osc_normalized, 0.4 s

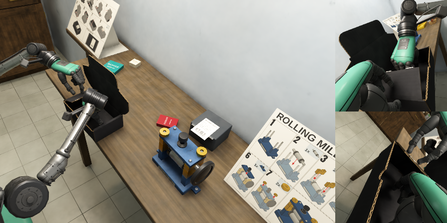R 628 -38 836, 20 -1 -98, 5 100 0, 51, tips 12 2 124, 13 93 126, 6 44 73, -10 41 65, -21 39 59. L 614 81 904, 11 -44 -89, -57 71 -41, 18, tips 15 -23 124, 16 -69 125, 6 -43 74, -10 -40 66, -22 -39 59. Base. Camera 377 -726 1559, 49 53 -69, 78 -62 7

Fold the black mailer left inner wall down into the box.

[0.000, 0.000, 0.000, 0.000, 0.000, 0.000, -0.14, 0.000, 0.000, 0.000, 0.000, 0.000, 0.000, 0.000, 0.000, 0.000, 0.000, 0.000, 0.000, 0.000, 0.000, 0.000, 0.000, -0.013, -0.059, 0.115, -0.134, -0.418, 0.64, 0.000, 0.000, 0.000, 0.000, -0.010, -0.001, 0.000, 0.000, 0.000, 0.000, 0.000, 0.000, 0.000, 0.000, 0.000, 0.000, 0.000, 0.000]
